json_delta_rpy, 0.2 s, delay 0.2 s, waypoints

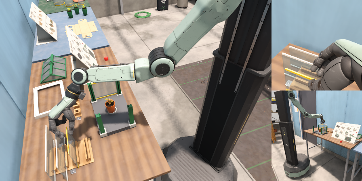R 710 -280 158, 16 37 -92, 94 -33 3, 18, tips 20 38 149, 31 75 150, 8 75 150, -13 49 79. Base. Camera 743 343 857, -42 -61 -67, -79 61 -6

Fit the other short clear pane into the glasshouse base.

{"arm": {"position": {"x": 2.2, "y": 5.1, "z": -12.2}, "rotation": {"roll": 0.1, "pitch": -0.1, "yaw": 0.0}, "thumb": {"thumb_x": 0.1, "thumb_y": 0.0, "thumb_z": -0.2}, "index": {"index_x": 0.0, "index_y": -0.1, "index_z": 0.0}, "middle": {"middle_x": 0.4, "middle_y": 0.8, "middle_z": -0.5}, "ring": {"ring_x": 0.0, "ring_y": -0.1, "ring_z": -1.2}}, "base": {"forward": 0.2, "left": 0.0, "turn_left": 0.0}}
